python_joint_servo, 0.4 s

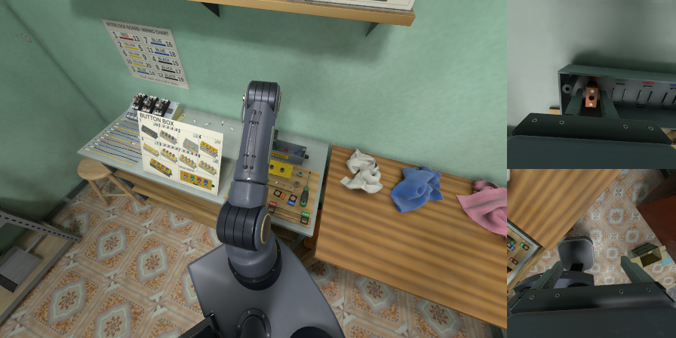R joints 3 2 15 97 -20 86 14, 375 -240 1176, 0 0 -100, 0 -100 0, 110. L joints 41 51 -16 69 -1 46 -9, 401 608 807, -1 0 -100, 64 -77 0, 32. Torso joints 556. Base. Head 60 55. Camera 9 63 1558, 29 49 -82, 86 -50 0
right.servo_j([0.049, 0.036, 0.257, 1.694, -0.352, 1.492, 0.252])
right.gripper.move(0.110)
left.servo_j([0.723, 0.884, -0.277, 1.204, -0.017, 0.808, -0.163])
left.gripper.move(0.032)
torso.move(0.556)
base.move(0.000, 0.000, 0.000)
head.move(1.043, 0.964)

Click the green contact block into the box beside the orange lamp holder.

left.servo_j([0.704, 0.796, -0.279, 1.228, -0.024, 0.872, -0.172])
